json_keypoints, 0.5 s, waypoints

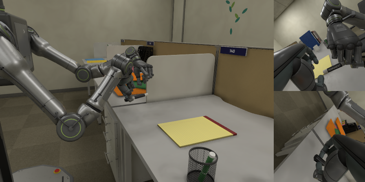R 622 -195 107, 39 -2 -92, -2 100 -3, 5, tips 20 39 128, 22 69 129, 7 54 75, -12 51 67, -26 50 60. L 714 -155 172, 2 -42 -91, -8 91 -42, 24, tips 19 -27 128, 20 -85 130, 7 -52 88, -12 -47 79, -25 -46 71. Camera 347 -1085 437, 32 90 -29, 94 -34 -1
{"right": {"points": [575.9, -192.9, 217.8, 622.4, -208.0, 107.5, 621.8, -182.9, 106.7], "thumb": [20.4, 38.8, 128.2], "index": [21.9, 69.4, 128.6], "middle": [7.4, 54.0, 74.6], "ring": [-11.9, 51.4, 66.5], "little": [-26.1, 49.6, 60.3]}, "left": {"points": [711.0, -105.4, 281.5, 711.9, -135.6, 163.3, 715.6, -175.1, 181.5], "thumb": [19.4, -26.9, 128.1], "index": [19.7, -84.9, 129.6], "middle": [7.2, -51.9, 88.2], "ring": [-11.8, -47.4, 79.0], "little": [-25.1, -46.4, 70.9]}}

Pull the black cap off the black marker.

{"right": {"points": [573.0, -189.2, 220.7, 620.0, -196.1, 110.0, 617.3, -176.3, 109.5], "thumb": [21.4, 42.8, 126.2], "index": [21.9, 68.4, 128.6], "middle": [7.4, 54.1, 74.6], "ring": [-12.6, 51.4, 66.8], "little": [-25.4, 49.2, 60.6]}, "left": {"points": [711.0, -105.4, 281.4, 712.0, -135.6, 163.3, 715.6, -175.1, 181.5], "thumb": [19.4, -27.2, 128.4], "index": [20.1, -85.4, 129.5], "middle": [7.2, -51.8, 88.1], "ring": [-11.9, -47.4, 79.0], "little": [-24.7, -46.4, 70.6]}}
